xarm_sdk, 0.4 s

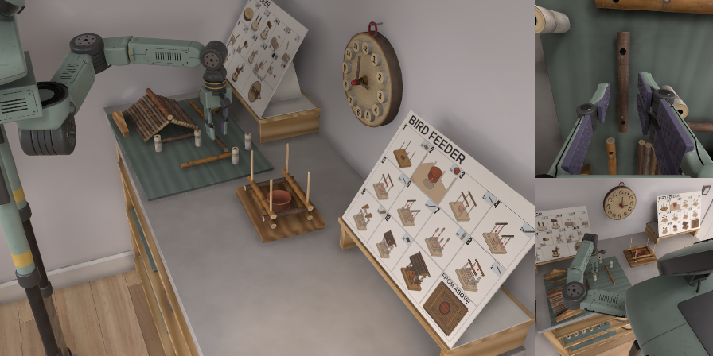R 707 168 55, 0 0 -100, -100 -8 0, 31. Base. Camera 233 -1357 982, 32 76 -57, 92 -38 1
arm.set_servo_cartesian([707.4, 168.1, 55.0, 179.7, 0.0, -85.3])
arm.set_gripper_position(222)
base.move(0.0, 0.0, 0.0)

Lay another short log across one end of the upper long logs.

arm.set_servo_cartesian([707.3, 171.6, 51.2, 179.9, 0.2, -85.2])
base.move(0.0, 0.1, 0.0)
